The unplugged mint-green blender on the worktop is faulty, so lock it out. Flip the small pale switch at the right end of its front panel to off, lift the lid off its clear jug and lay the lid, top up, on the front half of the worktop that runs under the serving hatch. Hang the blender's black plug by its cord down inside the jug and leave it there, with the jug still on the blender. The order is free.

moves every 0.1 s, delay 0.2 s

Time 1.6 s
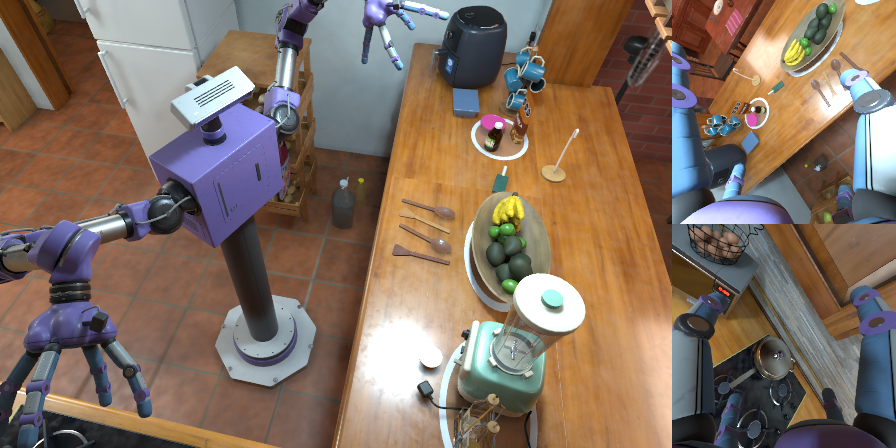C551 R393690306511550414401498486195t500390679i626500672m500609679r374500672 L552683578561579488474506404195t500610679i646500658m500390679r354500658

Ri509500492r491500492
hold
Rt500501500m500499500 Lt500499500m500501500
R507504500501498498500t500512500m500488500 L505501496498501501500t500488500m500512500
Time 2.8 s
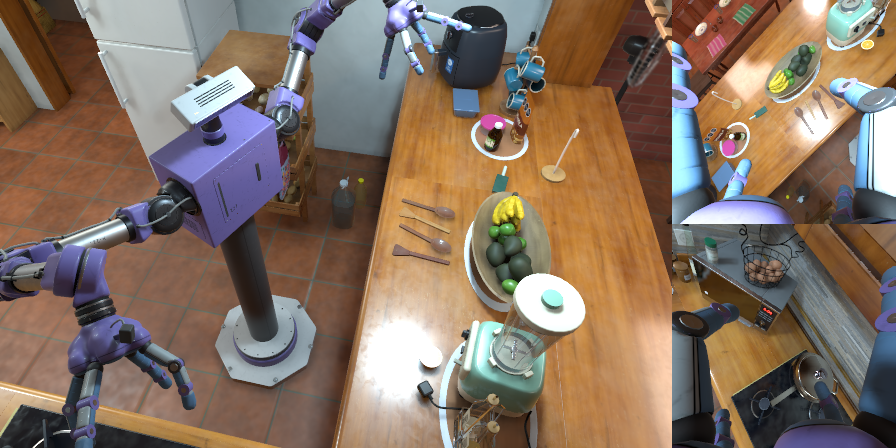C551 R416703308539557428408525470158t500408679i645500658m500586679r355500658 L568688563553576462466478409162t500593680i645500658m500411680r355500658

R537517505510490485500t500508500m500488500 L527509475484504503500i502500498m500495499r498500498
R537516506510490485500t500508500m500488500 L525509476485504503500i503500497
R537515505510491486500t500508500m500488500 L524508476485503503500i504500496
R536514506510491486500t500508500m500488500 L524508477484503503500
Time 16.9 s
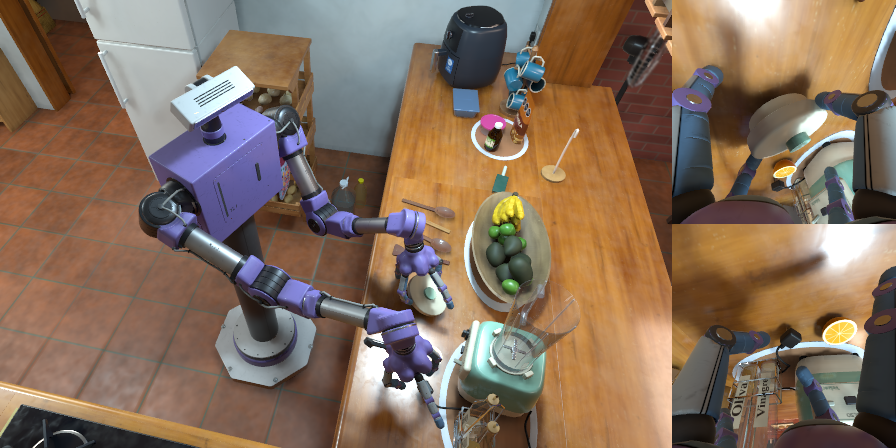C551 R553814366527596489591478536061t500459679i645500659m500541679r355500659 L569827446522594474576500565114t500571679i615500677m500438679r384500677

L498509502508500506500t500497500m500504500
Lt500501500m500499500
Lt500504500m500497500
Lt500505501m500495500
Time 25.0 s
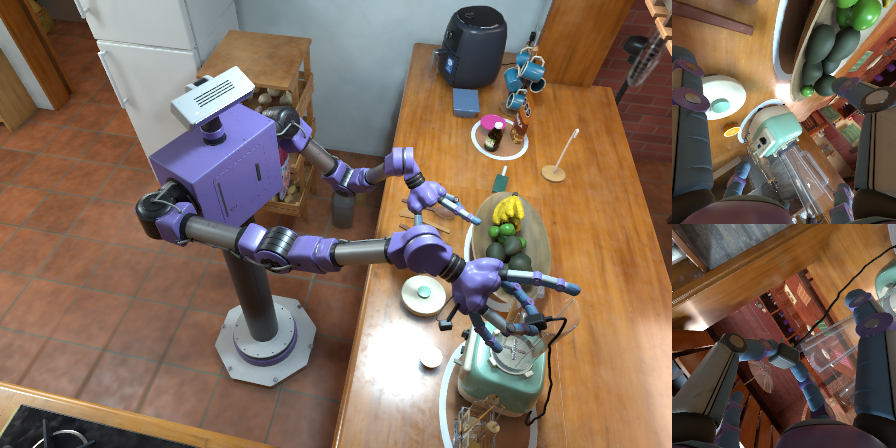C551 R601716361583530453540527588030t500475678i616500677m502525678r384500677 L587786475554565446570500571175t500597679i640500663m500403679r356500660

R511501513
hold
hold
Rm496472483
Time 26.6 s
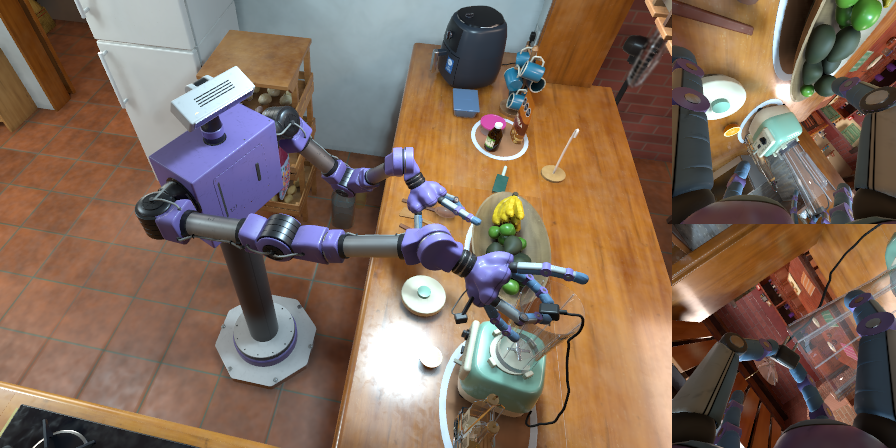C551 R611721369586524454541522589031t500476678i615500677m499527679r385500677 L587786475554565446570500571175t500597679i640500663m500403679r356500660

R502506501t500505498
R501502500501500500500m500492496
Rt500504498m500491496
hold
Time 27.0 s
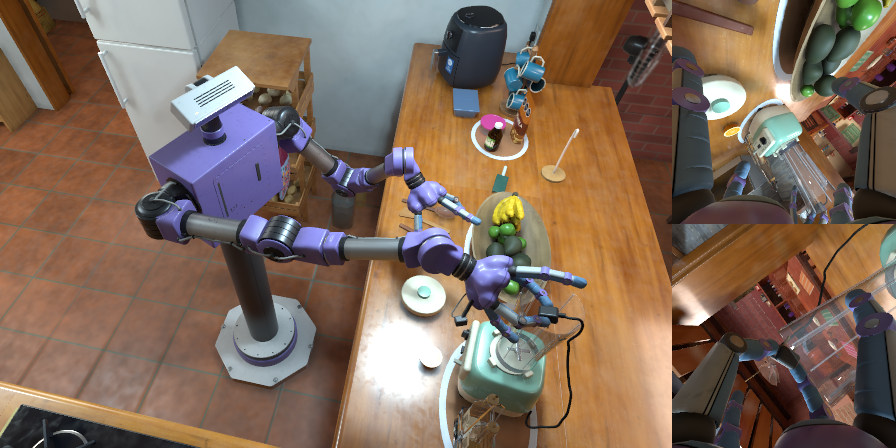C551 R611724370586524455541520589032t500475678i616500677m499527679r385500677 L587786475554565446570500571175t500597679i640500663m500403679r356500660

Rm501492496
Rt500504498r499500500
R501499497498500499500t500503498i502500499m501494497r497500499
R502499494497499497500t500503499i504500498m500495498r495500498
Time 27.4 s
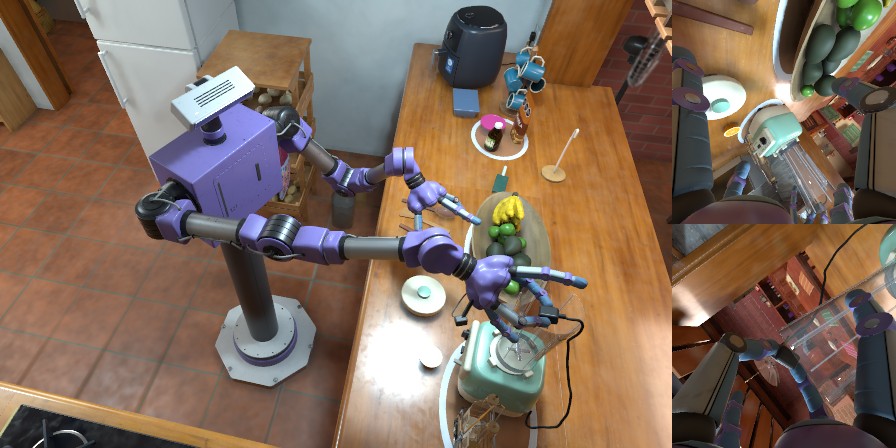C551 R611724369586524455541519589032t500475678i616500677m499527679r385500677 L587786475554564446570500571175t500597679i640500663m500403679r356500660

R502498493496499496500t500502499i506500497r494500497
R502499493497500497500i507500497m499496498r493500496
R501498496498500498500i507500497r493500496
Ri506500497m500496498r494500497
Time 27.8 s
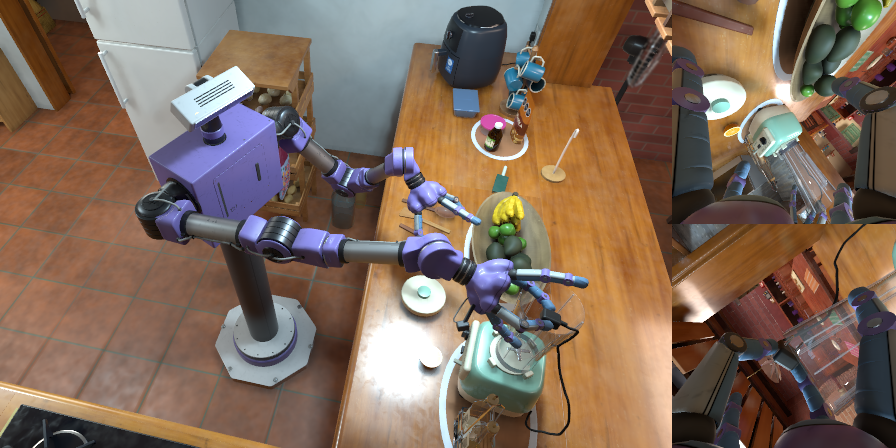C551 R612724367587519454542522588033t500475678i620500675m500527679r380500675 L587786475554565446570500571175t500597679i640500663m500403679r356500660

Rt500501500i505500497r495500497
Rm501495498r496500498
R500500500i503500498r497500498
Ri502500498
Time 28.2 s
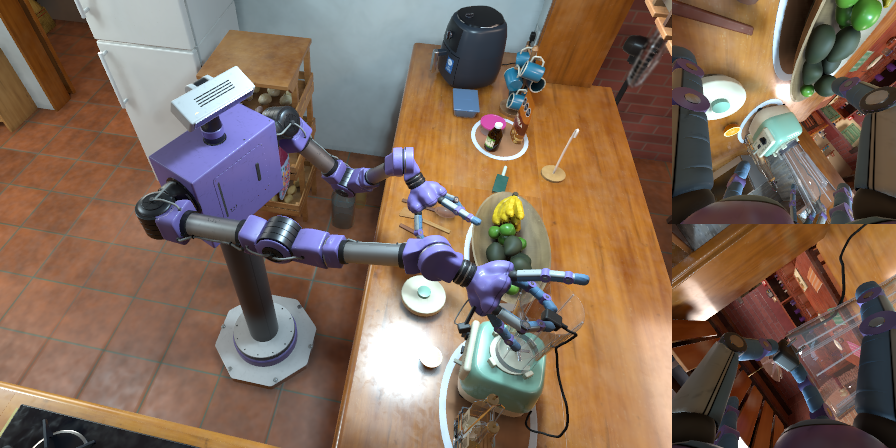C551 R612723366587518454542522588033t500475678i627500671m499528679r373500671 L587786475554564446570500571175t500597679i640500663m500403679r356500660

Ri502500499
Ri502500499r499500499
R499501501502500501500r499500499
R498502503504501503500
R497501504505501503500
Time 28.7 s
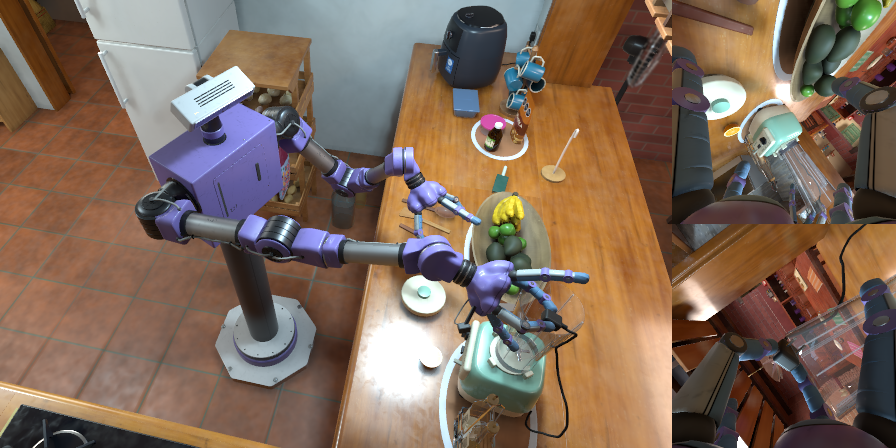C551 R612723366587517454542522588033t500475678i631500669m499528679r370500670 L587786475554564446570500571175t500597679i640500663m500403679r356500660

R496501505505501503500r499500500
Rt500502499
R500501502501500501500
hold
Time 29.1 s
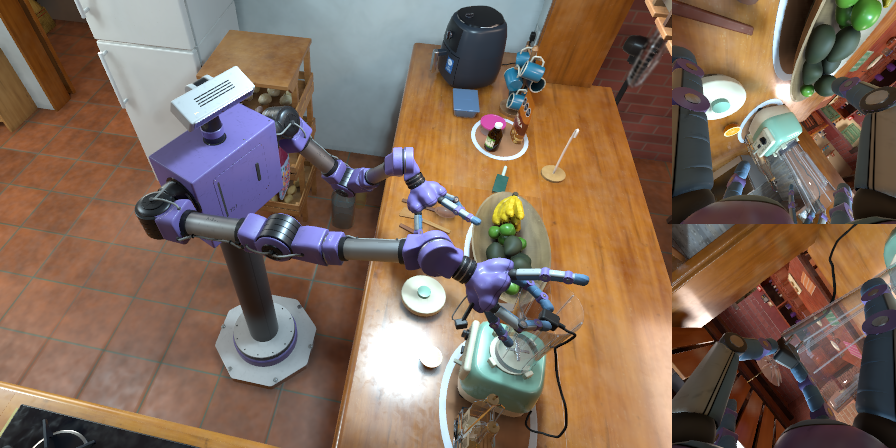C551 R611724368586524454543518589033t500474678i631500669m500527679r369500669 L587786475554564446570500571175t500597679i640500663m500403679r356500660

R500500500
hold
R499500501501500501500
R498500502503500501500
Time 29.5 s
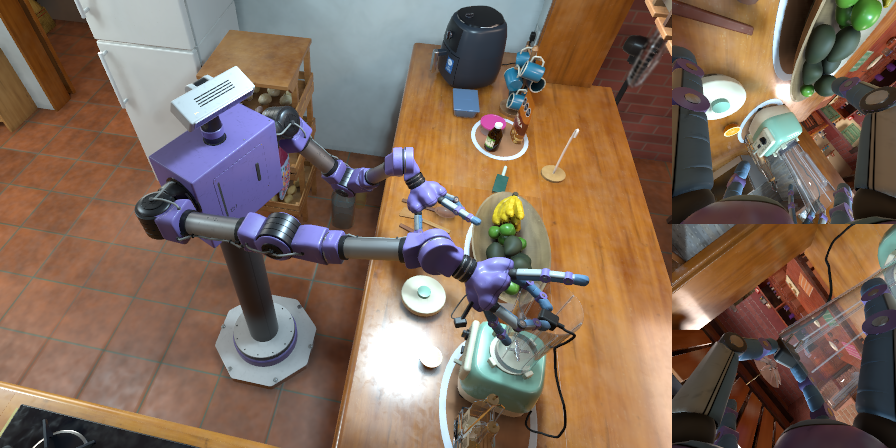C551 R611725368585525454543518589033t500474678i631500669m500527679r369500669 L587786475554564446570500571175t500597679i640500663m500403679r356500660

R497500503504501501500
R497501502503501501500
R499501502502500501500
R500501501m499496498
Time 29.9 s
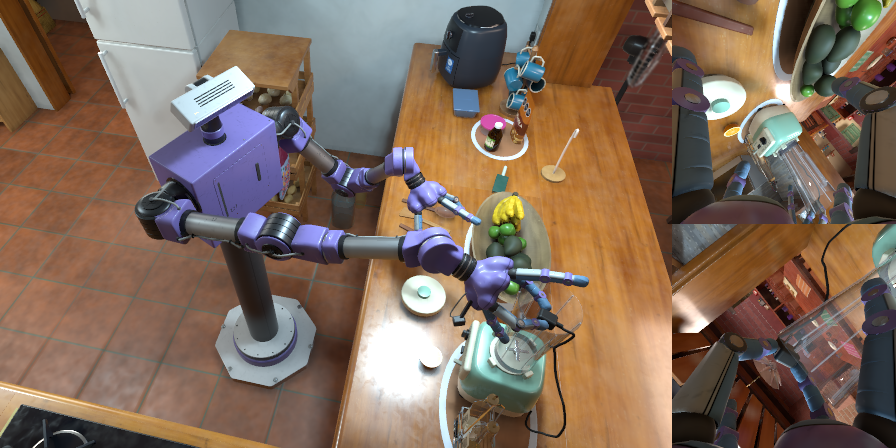C551 R610725369585528454543515589033t500474678i631500669m500527679r369500669 L587786475554565446570500571175t500597679i640500663m500403679r356500660

R500500500t500501500m500499500
Rt500499500m500501500
Rt500497500m500503500
Rt500495500m500505500
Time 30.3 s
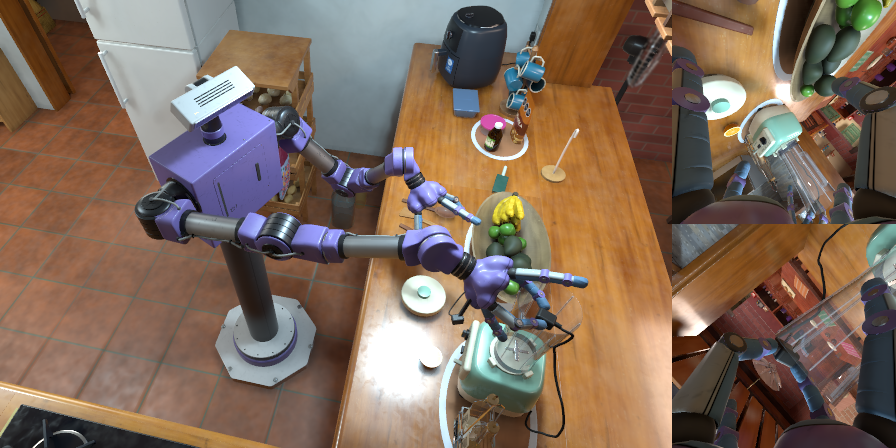C551 R610725369584529455543514589034t500474678i631500669m500528679r369500669 L587786475554564446570500571175t500597679i640500663m500403679r356500660

Rt500493500i507500495m500506499r493500495
Rt500495500i511500492r489500492
Ri512500491r489500491
Ri509500493m499500500r492500493
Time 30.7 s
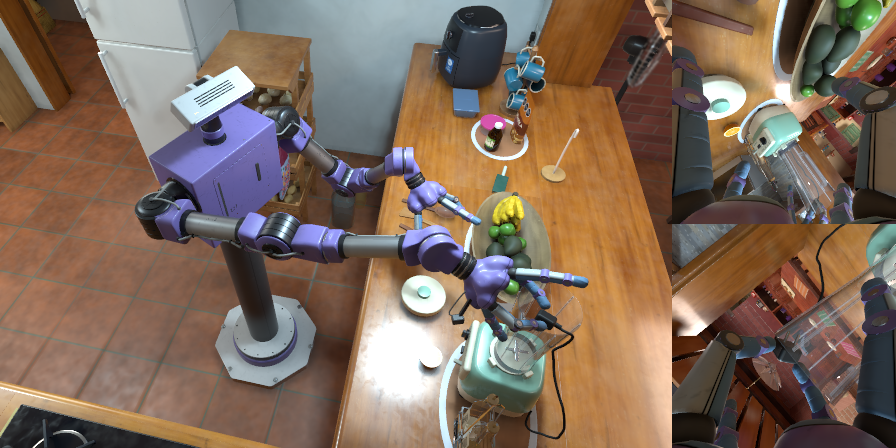C551 R610725369584529455543514589044t500469679i632500668m501533679r368500668 L587786475554564446570500571175t500597679i640500663m500403679r356500660

Rr495500496
hold
Ri501500499r498500499
hold
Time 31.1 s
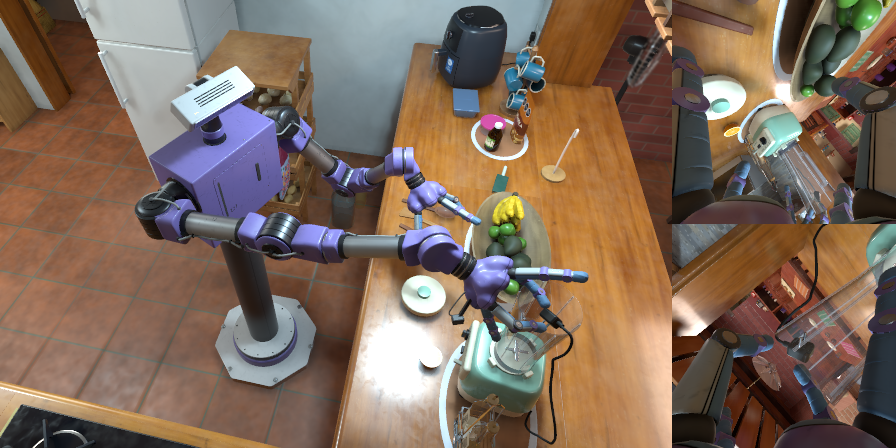C551 R610725369584529455543514589049t500466679i645500659m500534679r356500659 L587786475554564446570500571175t500597679i640500663m500403679r356500660

hold
hold
Rr498500498
hold
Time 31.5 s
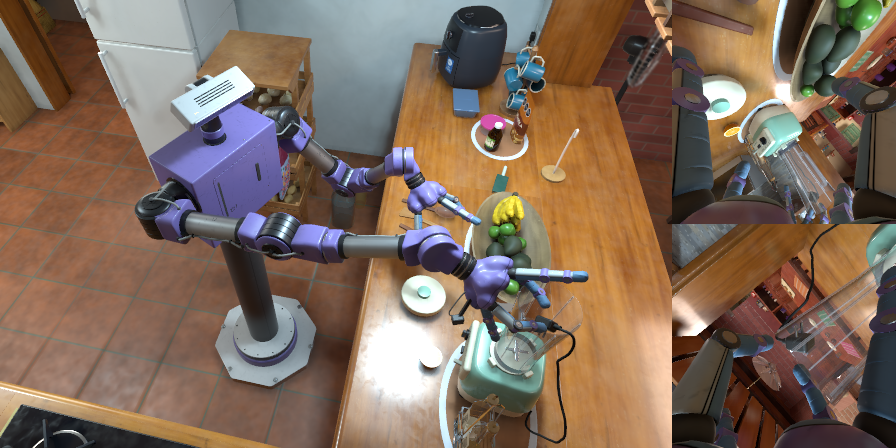C551 R610725369584529455543514589048t500466679i646500658m500534679r356500659 L587786475554564446570500571175t500597679i640500663m500403679r356500660

hold
Rr497500497
hold
hold
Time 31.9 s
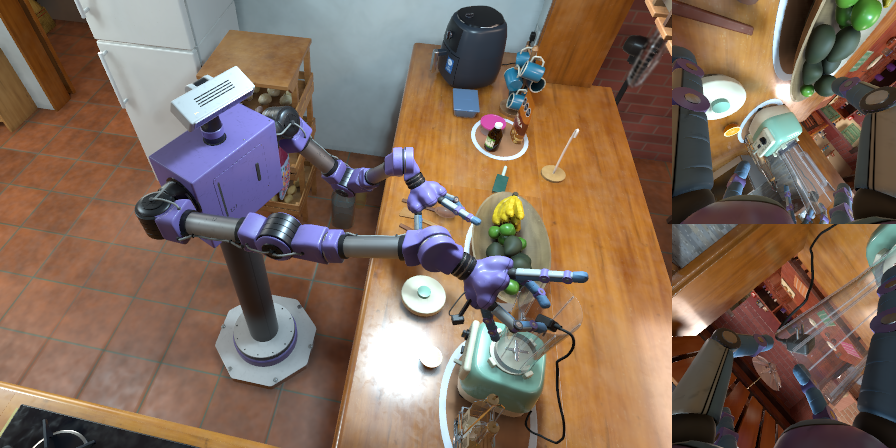C551 R610725369584529455543514589048t500466679i646500658m500534679r356500660 L587786475554564446570500571175t500597679i640500663m500403679r356500660

hold
hold
hold
R496496502
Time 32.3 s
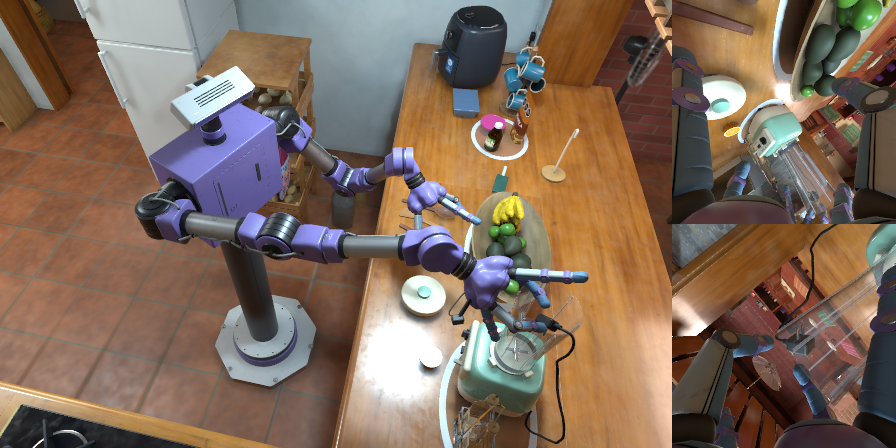C551 R610725369584529455543514589048t500466679i646500658m500534679r356500660 L587786475554564446570500571175t500597679i640500663m500403679r356500660

R490493503499499501500 L500498499500500499500
R485491505499498501500 L501489496498500498500
R481489506498497501500 L501479492496500496500
R477489508498493502500 L501472490495501495500
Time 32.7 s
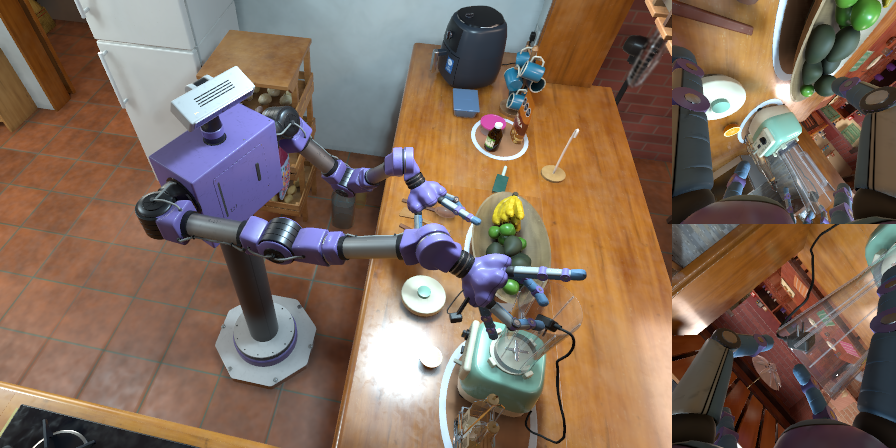C551 R608724370584529455542515589048t500466679i646500658m500534679r356500660 L587786475554564446570500571175t500597679i640500663m500403679r356500660

R473491510497490504500t500504500m500496500r498500498 L501468488494501495500
R468497510496488506500t500502499i498500502m500496498r499500499 L502466487494501494500
R465506511495486507500t500503500i500500499m500496500r498500498 L502466487494501493500
R466521510494486508500t500502500i499500501m500496499r498500498 L502466485494501494500
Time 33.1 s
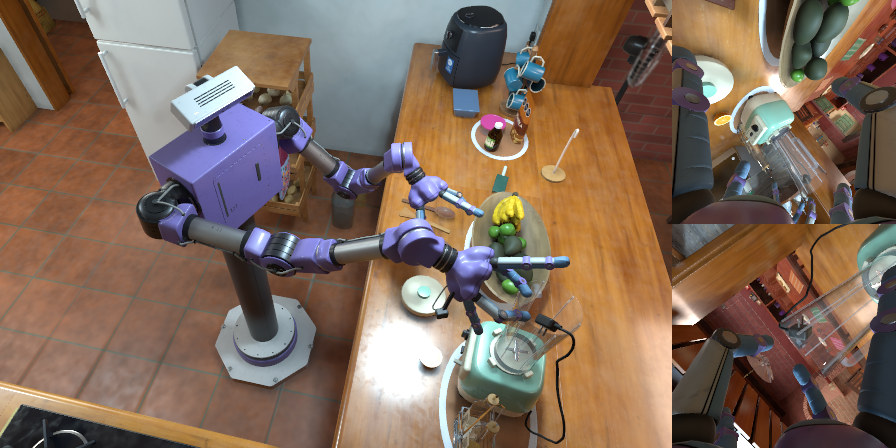C551 R598719373587531462533519592047t500467679i646500658m500533679r357500660 L588774470558557441571501570175t500597679i640500663m500403679r356500660

R468534509493487509500i501500499m500499501r497500497 L503465484493501494500
R471542507493487509500t500502499i501500499m500497499r498500498 L504464481493501494500
R472544506492488509500t500499500i503500497m500501500r496500496 L504464479494500494500
R472545506492488509500t500500501i503500497m500501501 L505464475494501494500
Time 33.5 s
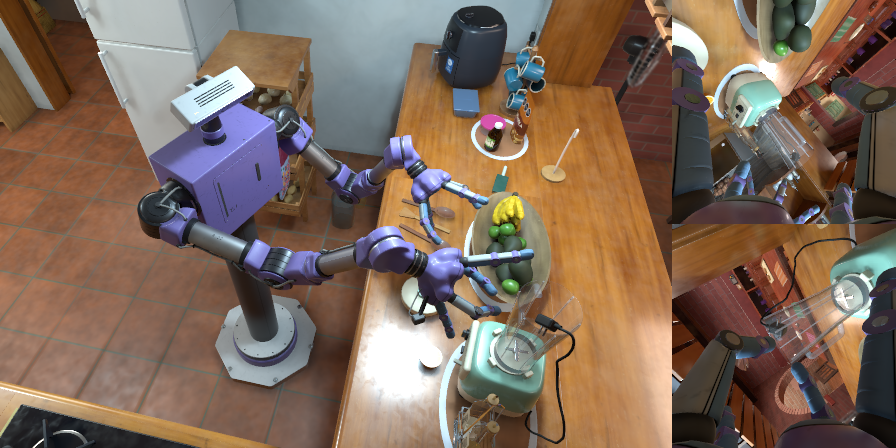C551 R584727378589538476513530595039t500470678i643500660m500529678r358500661 L589759464561546435573501569175t500597679i640500663m500403679r356500660

R474545507492487509500i504500496 L506463473494501494500
R477545506491487508500r497500497 L508463470494501495500
R480547504490486508500 L508464466494501495500
R485546503490486507500i505500496r497500497 L509465465495501495500
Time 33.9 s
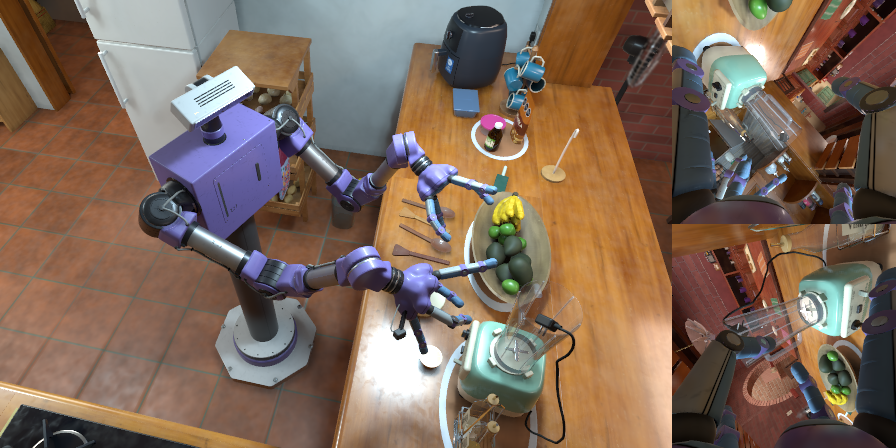C551 R571746382588546486492542590040t500470679i643500660m500530679r359500662 L591743453563535431574500567175t500597679i640500663m500403679r356500660

R489545502490486506500r497500497 L509465464495501495500
R492544501489485505500i503500497r497500497 L510464464494501495500
R494543501489485505500r497500497 L510464464494501495500
R495541501489486504500r496500497 L509465464495501496500
